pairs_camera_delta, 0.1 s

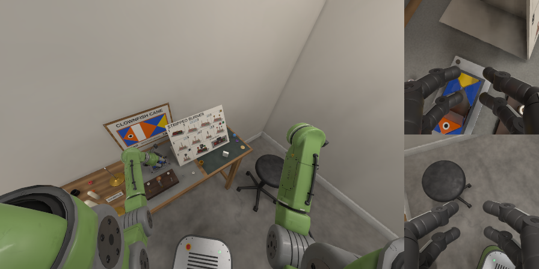R 435 129 597, 49 47 74, 28 71 -64, 28, tips 18 -23 147, 18 22 146, -18 23 146, -18 -23 146. L -267 165 884, 31 24 92, 81 43 -39, 25, tips 18 21 147, 18 -21 147, -18 -18 147, -18 18 147. Base. Camera 832, 0 -67 -75

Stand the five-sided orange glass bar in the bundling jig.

R: position x=+0 y=+0 z=+0 grip=+1 thumb thumb_x=+0 thumb_y=-1 thumb_z=+0 index index_x=+0 index_y=+0 index_z=+0 middle middle_x=+0 middle_y=+0 middle_z=+0 ring ring_x=+0 ring_y=+0 ring_z=+0 | L: position x=+0 y=-11 z=-12 rotation rx=+0.0 ry=+0.0 rz=+0.0 grip=+1 thumb thumb_x=+0 thumb_y=+0 thumb_z=+0 index index_x=+0 index_y=+0 index_z=+0 middle middle_x=+0 middle_y=+0 middle_z=-1 ring ring_x=+0 ring_y=+0 ring_z=+0 | base forward=+0 left=+0 turn_left=+0.0
